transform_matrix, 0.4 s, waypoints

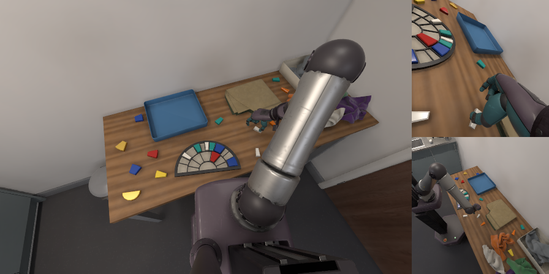R 469 -148 68, 0 1 -100, 58 82 0, 36, tips 15 12 124, 15 82 125, 6 44 74, -10 40 66, -21 39 59. Base. Camera 9 148 804, 49 -4 -87, -7 -100 0
matrix: -0.817 0.576 -0.002 0.469 0.576 0.817 0.006 -0.148 0.006 0.004 -1.000 0.068; gripper: 0.036; thumb: 0.015 0.012 0.124; index: 0.015 0.082 0.125; middle: 0.006 0.044 0.074; ring: -0.010 0.040 0.066; little: -0.021 0.039 0.059
base: 0.000 0.000 0.000

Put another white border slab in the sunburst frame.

matrix: -0.804 0.595 0.003 0.486 0.595 0.804 0.003 -0.190 0.000 0.004 -1.000 0.042; ring: -0.010 0.040 0.065
